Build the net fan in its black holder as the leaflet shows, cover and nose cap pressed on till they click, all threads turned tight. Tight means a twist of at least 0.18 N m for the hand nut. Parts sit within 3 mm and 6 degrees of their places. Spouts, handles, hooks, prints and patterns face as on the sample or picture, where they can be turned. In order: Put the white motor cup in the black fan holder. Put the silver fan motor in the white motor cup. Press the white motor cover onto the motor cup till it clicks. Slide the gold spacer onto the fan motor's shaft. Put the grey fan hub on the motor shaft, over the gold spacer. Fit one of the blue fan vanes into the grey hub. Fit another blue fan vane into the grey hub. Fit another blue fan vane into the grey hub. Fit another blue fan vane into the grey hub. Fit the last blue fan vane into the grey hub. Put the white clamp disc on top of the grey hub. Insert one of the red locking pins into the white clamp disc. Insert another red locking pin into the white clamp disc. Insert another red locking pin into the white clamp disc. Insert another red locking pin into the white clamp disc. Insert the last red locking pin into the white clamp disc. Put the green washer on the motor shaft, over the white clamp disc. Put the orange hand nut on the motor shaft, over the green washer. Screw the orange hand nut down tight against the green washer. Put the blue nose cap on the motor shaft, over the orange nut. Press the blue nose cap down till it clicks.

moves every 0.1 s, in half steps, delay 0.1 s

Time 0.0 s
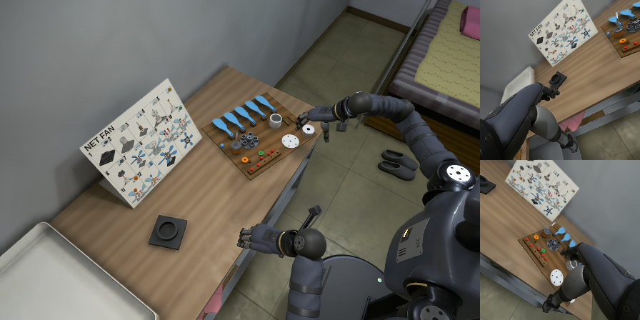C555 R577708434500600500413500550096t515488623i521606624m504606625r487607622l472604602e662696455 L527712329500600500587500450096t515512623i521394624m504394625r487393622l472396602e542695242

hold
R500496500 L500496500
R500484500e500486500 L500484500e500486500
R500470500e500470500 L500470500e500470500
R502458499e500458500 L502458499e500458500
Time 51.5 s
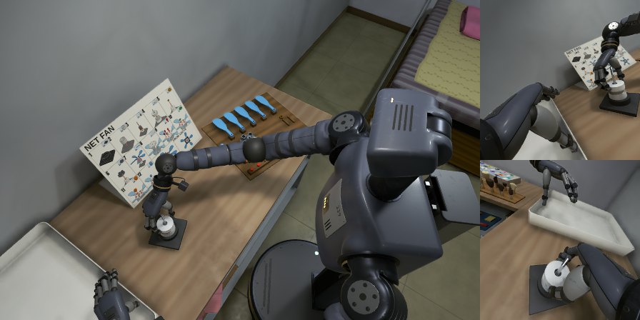C555 R445748359522595478434498425050t515515624i524579626m506579625r490543556l478542551e523708413 L426732302490582556560550438096t515512623i521394624m504394625r487393622l472396602e519700237

R500508500
R500506500
hold
hold
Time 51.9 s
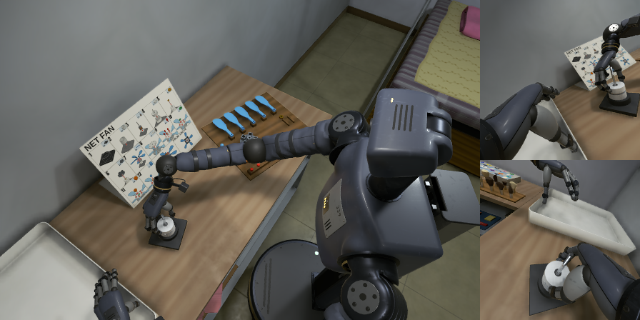C555 R445749359522595478434498425050t515515624i524579626m506579625r490543556l478542551e524709413 L426732302490582556560550438096t515512623i521394624m504394625r487393622l472396602e519700237

hold
R501506502t505541487i497471492m501487497
R501510502t505545484i497469491m500485496
R500514500t506547483i497466490m500483496
R500512500t506547483
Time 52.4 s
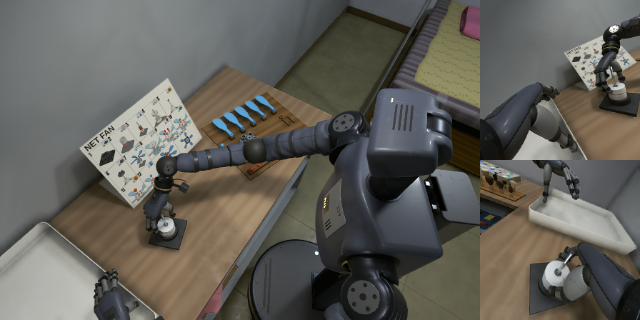C555 R445751359522595478434498425049t514515624i524578626m507579625r490543556l478542551e524709412 L426732302490582556560550438096t515512623i521394624m504394625r487393622l472396602e519700237

R500516500
R501522502
R503526501
R503530501
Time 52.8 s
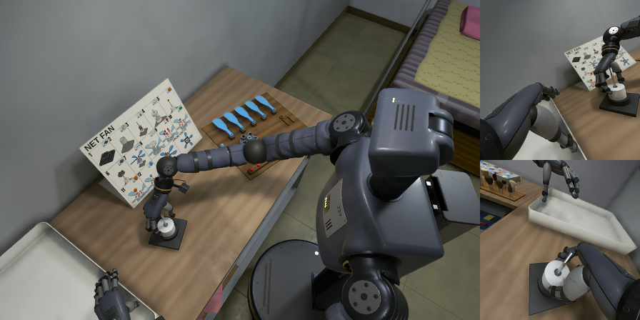C555 R445751359521595478433497425048t515515624i526578626m508579625r490543556l478542551e524709412 L427732302490582556560550438096t515512623i521394624m504394625r487393622l472396602e519700237

Rt505548482i495471492m498480494
R503528501501500497500
R503522501
R503514501
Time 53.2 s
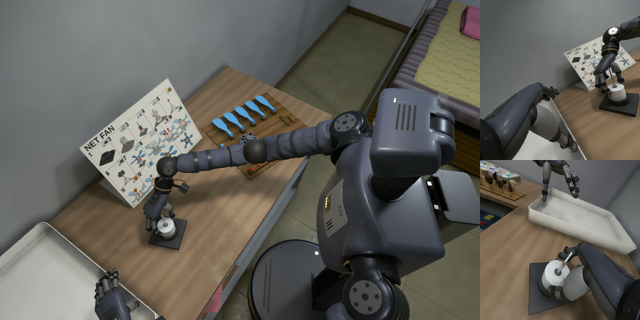C555 R445751359521595478434497425048t515515624i525578626m507579625r490543556l478542551e523709412 L427732302489582556560550438096t515512623i521394624m504394625r488393622l472396602e519700237

R503510501
R503506501
hold
hold
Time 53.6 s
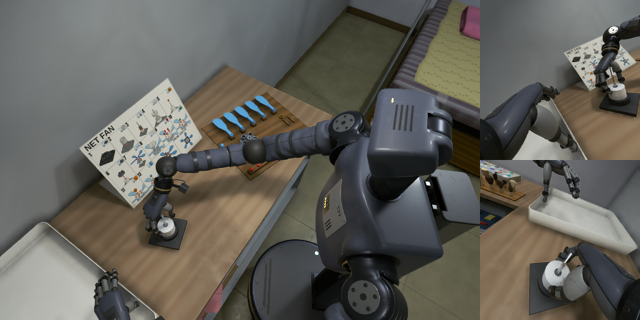C555 R445751359522595478434498425048t515515624i525578626m506579625r490543556l478542551e524709412 L426732302490582556560550438096t515512623i521394624m504394625r487393622l472396602e519700237

R501506502
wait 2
Rt502526495i498484498m500489498
Rt500501500i500500501m500499500
Rt500499500i500501500m500501500
Rt500498500i500502500m500502500
Rt500497500i500503500m500503500
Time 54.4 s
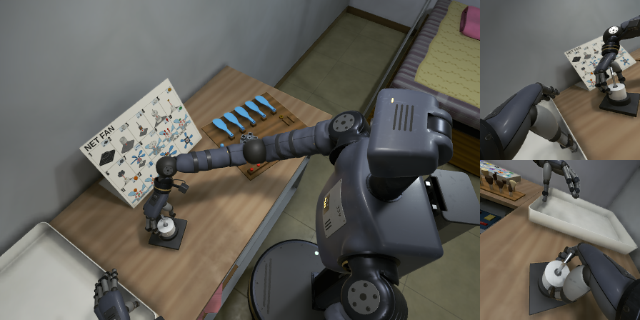C555 R445751359522595478434498425053t515513625i525580626m507581625r490543556l478542551e524709412 L426732302490582556560550438096t515512623i521394624m504394625r487393622l472396602e519700237

Rt500491499i499507499m500508500r500499502l500499501
Rt500488499i499512499m500514500r500498506l501498505
Rt500492500i499507499m500509500r500499504l500499503
Rt500497500m500502500r500498504l501498505
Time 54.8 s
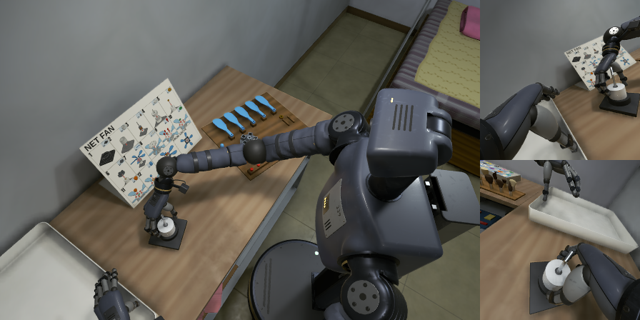C555 R445752359522595478434498425074t515503624i524591626m507592625r490541560l478540554e524709412 L426732302490582556560550438096t515512623i521394624m504394625r487393622l472396602e519700237

Rt500501500m500497500r500498503l501499504
Rr500498503
Rr500500502
R502498499r500500502l500500502
hold
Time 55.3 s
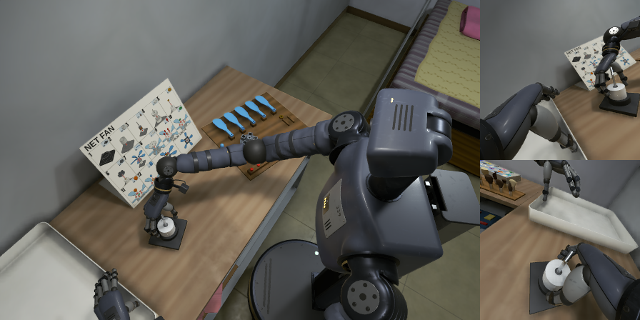C555 R445752359522595478433498425073t514503624i524591625m507591625r490539564l479539558e524709412 L426732302490582556560550438096t515512623i521394624m504394625r487393622l472396602e519700237

R500488500r500501501
R500472500r500501501
R500450500
R501434502
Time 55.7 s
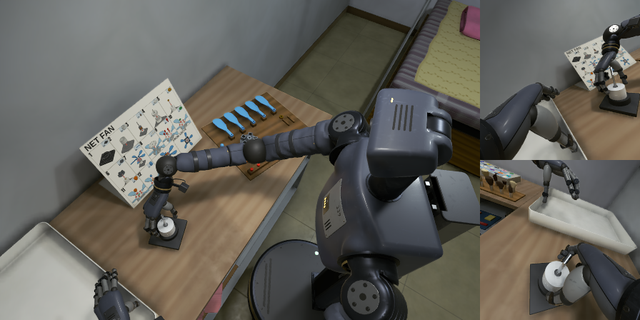C555 R445750359522595478433498425073t514503624i524591625m507590625r490540565l479539560e524709413 L426732302490582556560550438096t515512623i521394624m504394625r487393622l472396602e519700237

R500422500
R500416500
R500418500
R500430500
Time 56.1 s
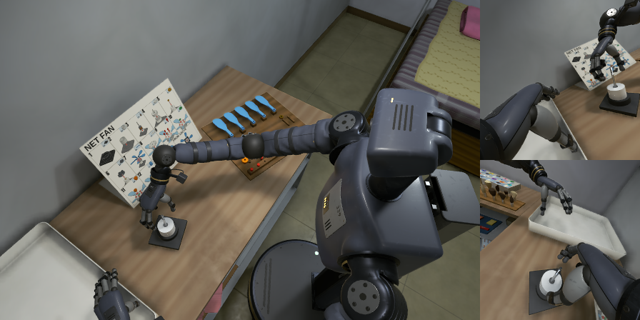C555 R445736359522595478433498425073t514503624i524591625m507590625r490540566l479539560e521705415 L426732302490582556560550438096t515512623i521394624m504394625r488393622l472396602e519700237

R502452499
R500478500
hold
R500500500
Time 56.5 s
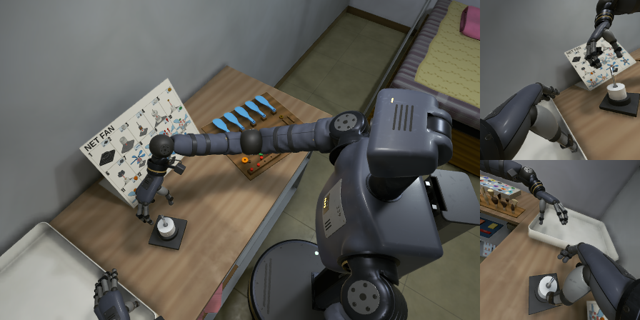C555 R445723359522595478433498425073t514503624i524591625m507590625r490540566l479539560e519701416 L426732302490582556560550438096t515512623i521394624m504394625r487393622l472396602e519700237

hold
Rm500499500
Rt501496501i498504501m499489498
Rt501491500i495510500m498466482
Rt500488499i493512498m499459463
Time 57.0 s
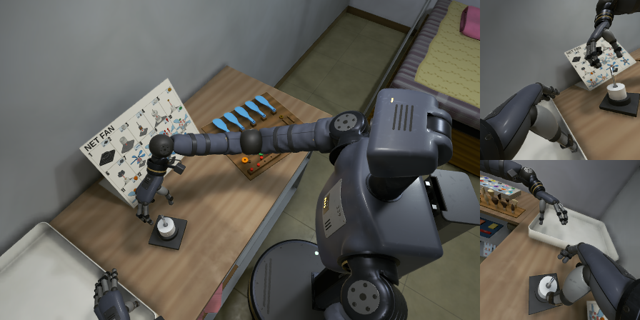C555 R445723359522595478433498425073t514503624i524591625m507589625r490540566l479539560e519701416 L426732302490582556560550438096t515512623i521394624m504394625r488393622l472396602e519700237

Rt500489499i494509498m501470455
hold
hold
Rm500499496
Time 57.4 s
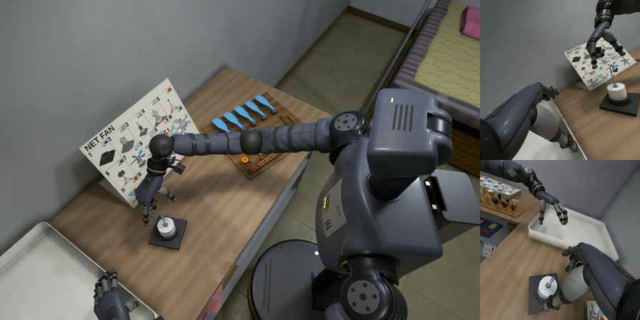C555 R445723359522595478434498425072t515489623i516606624m506544578r490540566l479539560e519701416 L426732302490582556560550438096t515512623i521394624m504394625r487393622l472396602e519700237

hold
R504494507t500514502i500492502
R509480520t500517500i499489501
R517478541501500502500t500515497i500488501
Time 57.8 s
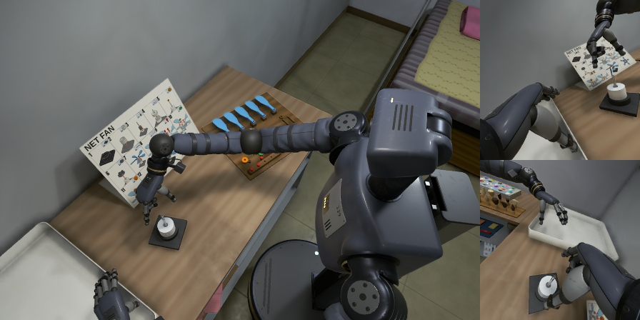C555 R445722360522595478433498425062t515495624i515600625m506543574r490540566l479539560e519701416 L426732302490582556560550438096t515512623i521394624m504394625r488393622l472396602e519700237

R527488563502500504500t500510491i500489494e527506554
R537504582505500504500t501511484i500488487
R541514594506500506500t501510486i501488483
R544520599506500508500t501512491i501490488
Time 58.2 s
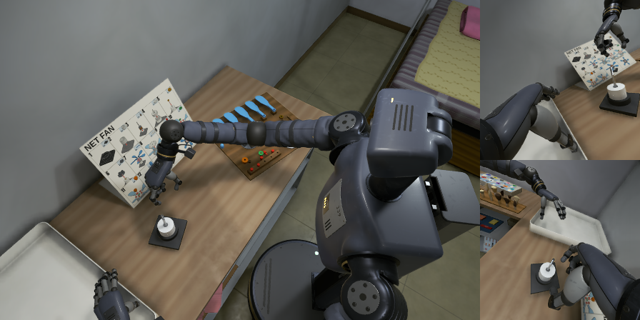C555 R451720375519596480433498425035t516513612i515582616m506543574r490540566l479539560e524702427 L426732302490582556560550438096t515512623i521394624m504394625r487393622l472396602e519700237

R545522601508500507500t500510497i501490495
R546524598509502509500t500502499i500498498l500500499
R546526598509502509500t500509497i501491496m500500498r500500498l500500498
R546524598508500507500t500501500i500497500m500501500r500500501l501500500
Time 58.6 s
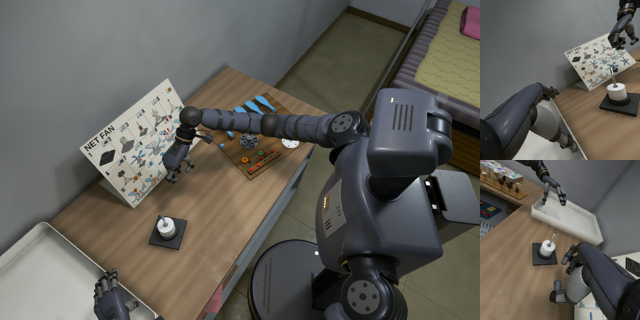C555 R461725396512598486433498426021t517522606i517573607m506543574r490540566l478539559e538706441 L426732302490582556560550438096t515512623i521394624m504394625r487393622l472396602e519700237

R548522599506500508500m500500501r500500501
R550522598507502510500t500500501i500498501m500500501r500500501
R551522595509502509500t501510497i502490496m500500497r500500498l500500498
R553522594509500509500t501500500i500501500m501500500r500501500l499500500
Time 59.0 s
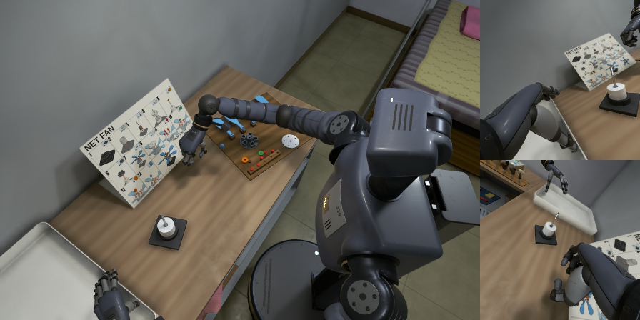C555 R471730417505600492432497427015t517526606i517568607m506543574r490540566l479539560e554706453 L426732302490582556560550438096t515512623i521394624m504394625r487393622l472396602e519700237

R555522595509500509500t500496501i499504502m500500501r500500501
R559522593508502507500t500494502r500500501l500500501
R560520590508502507500
R562520590509500509500
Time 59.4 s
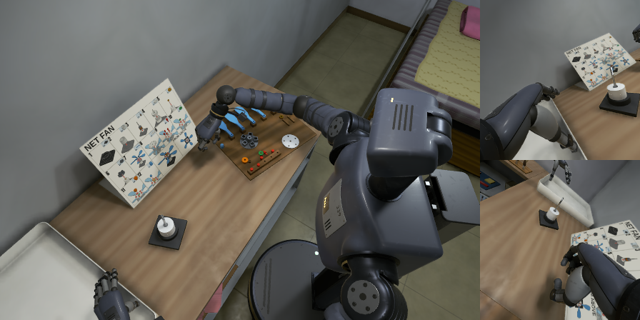C555 R481734435500600497432498427017t517525606i517569608m506543574r490540566l478539560e572703463 L426732302490582556560550438096t515512623i521394624m504394625r488393622l472396602e519700237

R565520588509500509500
R569520586508502507500
R570520585508502507500
R574522583509500509500
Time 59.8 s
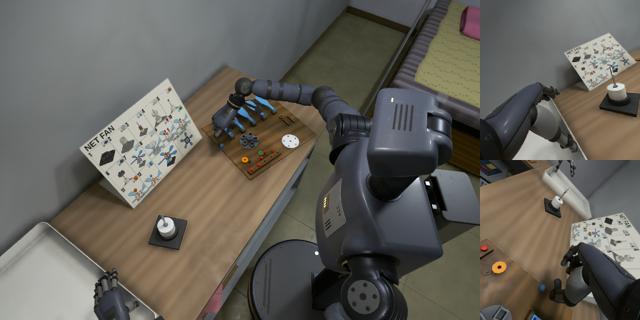C555 R496739456492600504431498427017t517524607i517569608m506543574r490540566l478539560e590695468 L426732302490582556560550438096t515512623i521394624m504394625r487393622l472396602e519700237

R576522579509500509500e575510483
R580524577508502507500
R582524576508502507500
R584524573508502507500
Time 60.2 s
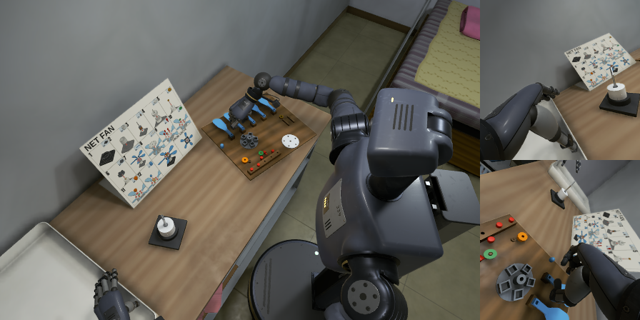C555 R512743474485598510431497428017t517524607i517569608m506543574r490540566l478539560e606696465 L426732302490582556560550438096t515512623i521394624m504394625r487393622l472396602e519700237

R585524570508502507500
R588526566508502507500
R589526564508500507500
R590526563508500507500
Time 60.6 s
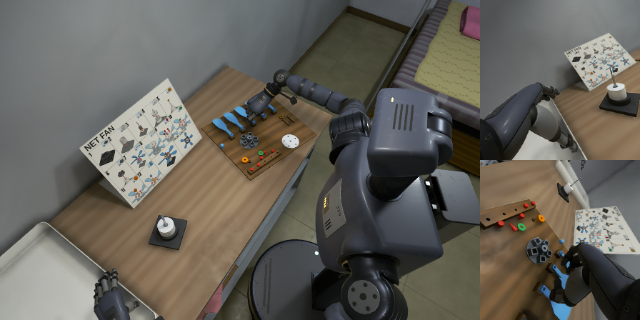C555 R530748489479596516430497428017t517524607i517569608m506543574r490540566l478539560e618701458 L426732302490582556560550438096t515512623i521394624m504394625r487393622l472396602e519700237

R591528560508502507500
R590532558508502507500e532506476
R588536555507502505500e525502482
R580538548506500503500
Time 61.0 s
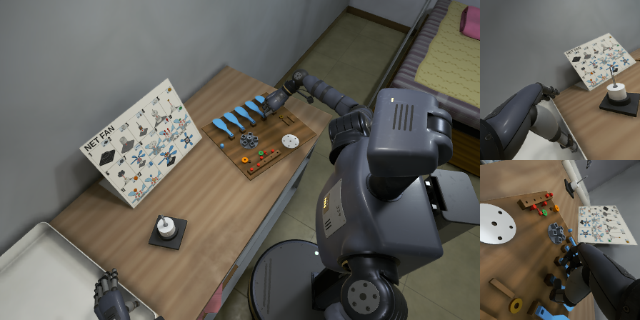C555 R546753501474594521430497429017t517524607i517569608m506543574r490540566l478539560e625703452 L426732302490582556560550438096t515512623i521394624m504394625r488393622l472396602e519700237

R565540538504500503500
R546540527503500501500
R527538517
R514526509502500499500
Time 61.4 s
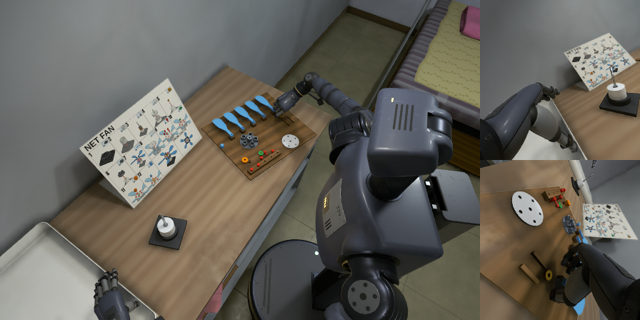C555 R561762510472593524430497429017t517524607i517569608m506543574r490540566l478539560e626705451 L426732302490582556560550438096t515512623i521394624m504394625r487393622l472396602e519700237

R504512503
hold
hold
hold
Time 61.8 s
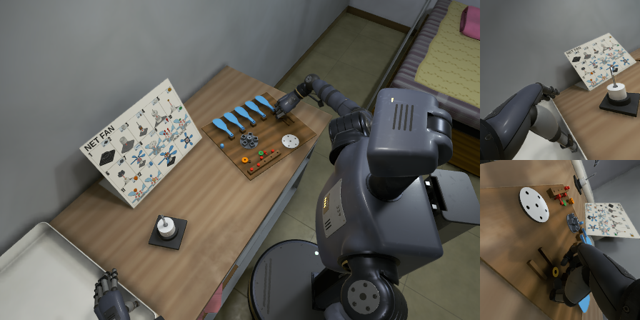C555 R562765510472593525430498429017t517524607i517569608m506543574r490540566l478539560e625706451 L426732302490582556560550438096t515512623i521394624m504394625r487393622l472396602e519700237

R500510500
R500520500
R499520498
R499516498
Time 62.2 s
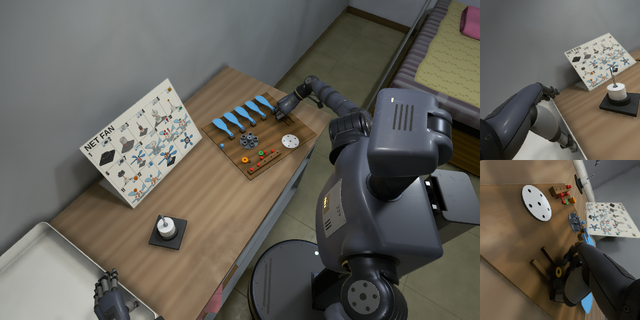C555 R562768510472593525430498429017t517524607i517569608m506543574r490540566l478539560e625706451 L426732302490582556560550438096t515512623i521394624m504394625r488393622l472396602e519700237

R500508500
R500506500
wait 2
R500504500t500505500i500495500
R500502500
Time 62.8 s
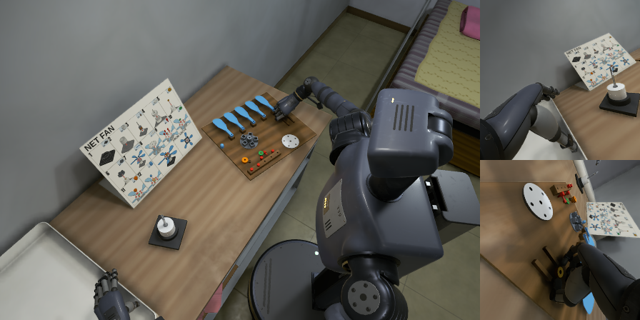C555 R562768510472593525430498429017t517524606i517569607m506543574r490540566l478539560e624707450 L426732302490582556560550438096t515512623i521394624m504394625r487393622l472396602e519700237

Ri501495500
Ri501495500
hold
Rt500502500i500495500
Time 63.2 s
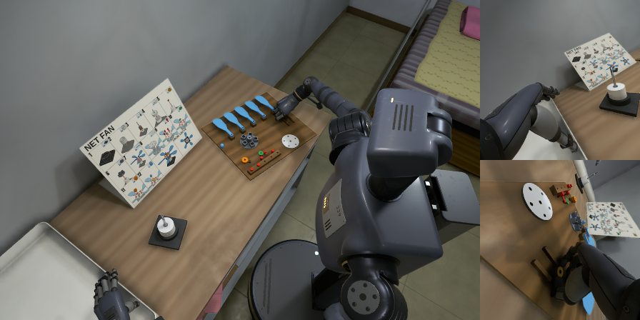C555 R562768510472593525430498429010t517529606i518565608m506543574r490540566l478539560e624707450 L426732302490582556560550438096t515512623i521394624m504394625r488393622l472396602e519700237

Rt500503500i500495500
Rt500499500i500499500
Rt501501499i501498499m500500499r500500499l500500499
Rt501504498i501496498m500500497r500500497l501500497
Rt501505498i501495498
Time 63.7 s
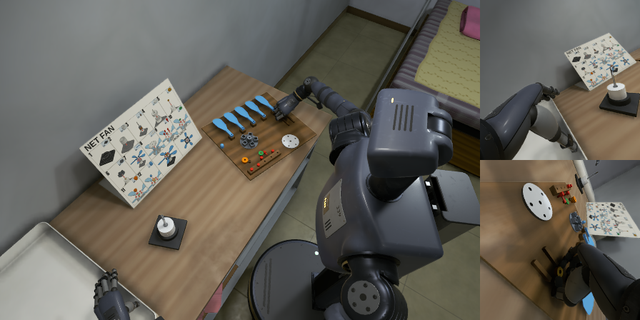C555 R562768510472593525430498429009t517529606i518563608m506543574r490540566l478539559e624707450 L426732302490582556560550438096t515512623i521394624m504394625r487393622l472396602e519700237

Rm500500497r500500497l501501497
Rt501505498i501493498m500500497r500500497
Rm500500497r500500497l500500498
R502500499m500500497r500500497l500500498
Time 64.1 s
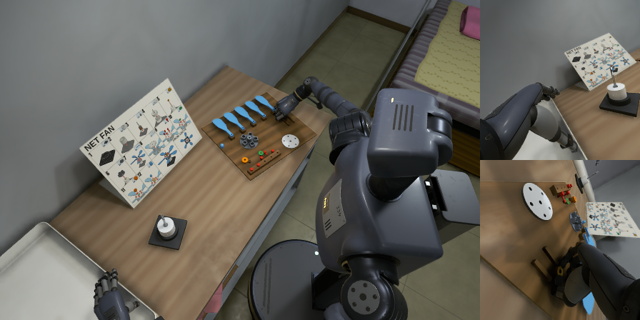C555 R562768510472593525430498429007t518531606i518562607m506544570r490540562l479540556e624707450 L426732302490582556560550438096t515512623i521394624m504394625r487393622l472396602e519700237

R500488496t500505498m500500497r500500497l500500498
R497474490
R489470472t499503499i500495498m500500497r500501498l500501498
R482476450t499501499i500497498m500501498
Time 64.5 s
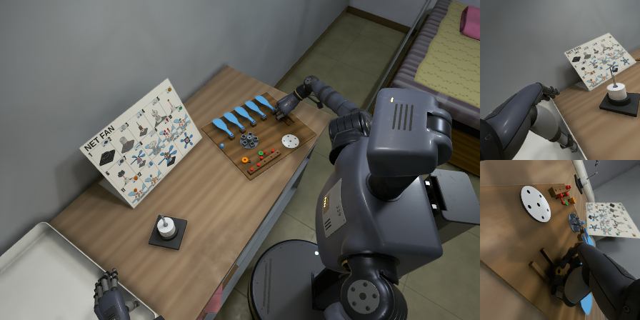C555 R562766509472593525430498429007t518531606i518562608m506544566r490540559l479540553e626706450 L426732302490582556560550437096t515512623i521394624m504394625r487393622l472396602e519700237

R480490438m500501500r499502500l500501500e533506469
R478502437l500500501e527508470
R482516449m500500502r500501501
R487524464
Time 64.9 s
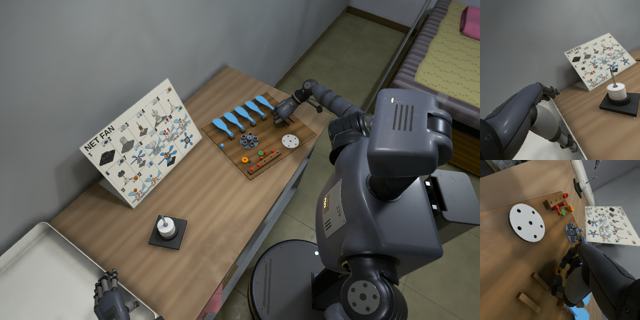C555 R558763497472593525430498429007t517531607i518562608m506545565r490542558l478541553e632707444 L426732302490582556560550438096t515512623i521394624m504394625r487393622l472396602e519700237

R492524481
R496520493
hold
R502508499i501496499r500500501l501500501
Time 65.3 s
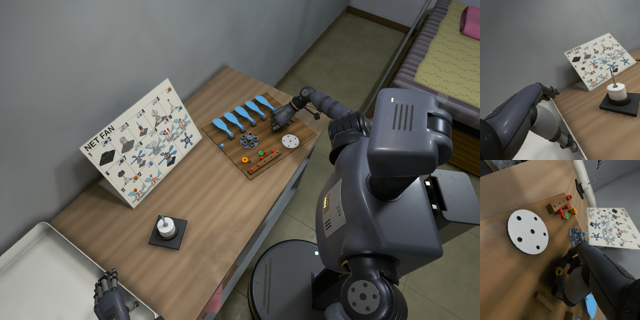C555 R556768493472593525430498429007t517531606i518562608m506544566r490542558l478541553e632710441 L426732302490582556560550438096t515512623i521394624m504394625r488393622l472396602e519700237

Rt501501500i501495498
Rt502502500i501494498m500500499r500500499l500500499
Rt501502500i500495498l500500499
Rt500501500i500498499r500500499
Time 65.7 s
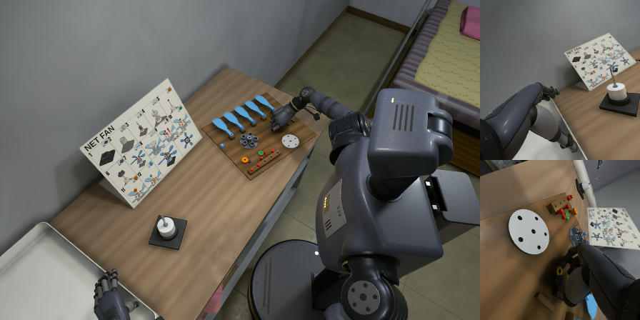C555 R556768492472593525430498429007t516532605i518562608m506544566r490542559l478541553e632710441 L426732302490582556560550438096t515512623i521394624m504394625r488393622l472396602e519700237

Rt500499500i500501500m500500501r500500501l500500501
Rt500497501i500502500m500500501
Rt500496501i500503500
Rt500495500i500504500
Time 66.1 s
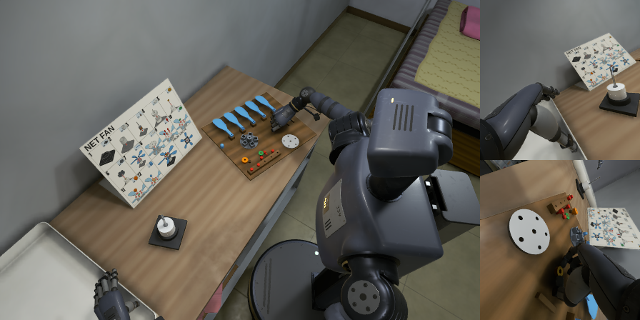C555 R556768492472593525430498429009t516530606i518564608m506544566r490542559l478541554e632710441 L426732302490582556560550438096t515512623i521394624m504394625r488393622l472396602e519700237

Rt500492500i499509500m500499504r500499503l501499502
Rt501495500i499510500m500499505r500499505l501499504
Rt501497501i499509501m500500506r500499505l500499504
Ri499506501r500499503l500499503
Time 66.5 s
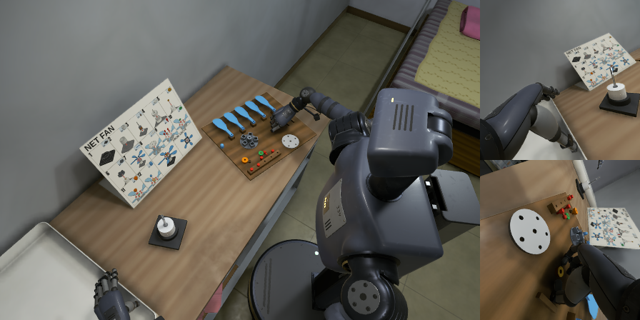C555 R556768492472593525430498429020t516523606i517572607m506543570r490541563l479540557e632710441 L426732302490582556560550438096t515512623i521394624m504394625r487393622l472396602e519700237

Ri499503501m500500503
Rt501501500i500499500r500500501
Rt501504499i501495499m500500499r500500499l500500499
R500500500t501506498i501492498m500500497r500500497l501500497
Rm500500497
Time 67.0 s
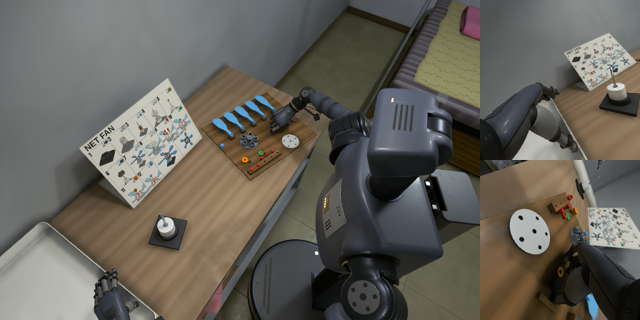C555 R556768492472593525430498429020t517524606i517573607m506543574r491540565l479539558e632710441 L426732302490582556560550438096t515512623i521394624m504394625r487393622l472396602e519700237

Rt500496501i500501501m500500502r500500502l500500502
Rr500500502l500500502
Rr499500502
Rr499500501l500500501
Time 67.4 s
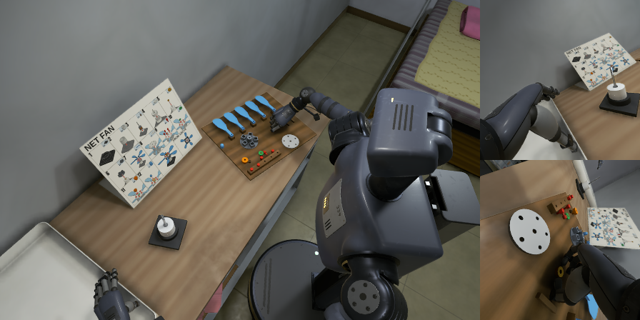C555 R556768492472593525430498429017t517525605i517570607m506543573r491540564l479539558e632710441 L426732302490582556560550438096t515512623i521394624m504394625r487393622l472396602e519700237

R501498502500502500500
R498494501495508496500r500500501l500500501
R498488501491514491500
R498488501487520489500
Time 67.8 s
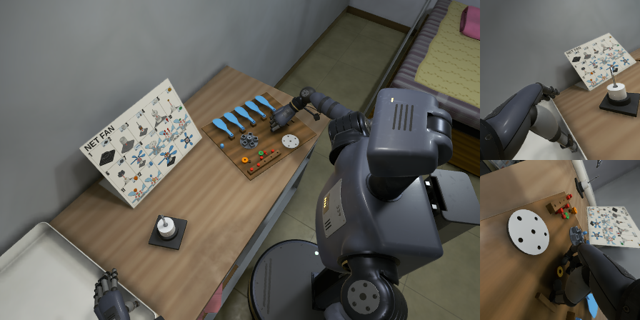C555 R556768492473593525429498430020t517522606i517571607m506544574r490540566l479539559e632710441 L426732302490582556560550438096t515512623i521394624m504394625r487393622l472396602e519700237

R497494504484524486500
R496496502479526486500
R496498502479526486500
R499498503480526488500
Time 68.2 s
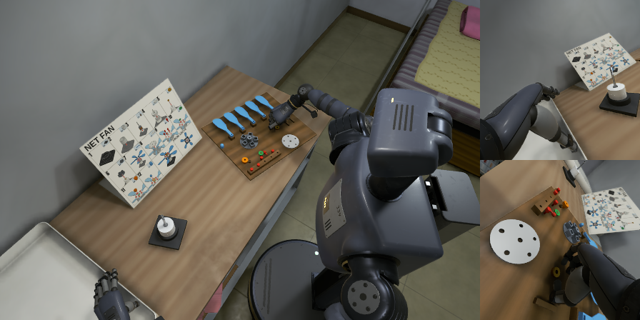C555 R556766493486598516417497444021t517522606i517571607m506544574r490540566l478539559e632708444 L426732302490582556560550438096t515512623i521394624m504394625r487393622l472396602e519700237

R497498504480526488500
R499498503478526489500
R497498504477526492500
R497498504477526492500
